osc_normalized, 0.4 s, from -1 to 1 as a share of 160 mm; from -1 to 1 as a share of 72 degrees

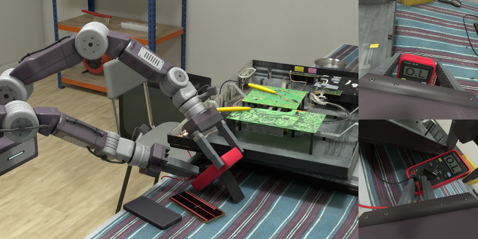R 556 384 53, 71 59 -38, 62 -25 75, 20. L 665 396 127, 73 -7 -68, -10 -100 -1, 91. Camera 1307 -957 866, -47 79 -39, 86 52 1

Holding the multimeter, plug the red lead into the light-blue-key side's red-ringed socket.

[-0.055, -0.021, 0.049, 0.000, 0.000, 0.000, 0.64, -0.045, -0.001, 0.064, -0.007, -0.011, 0.007, -0.65]
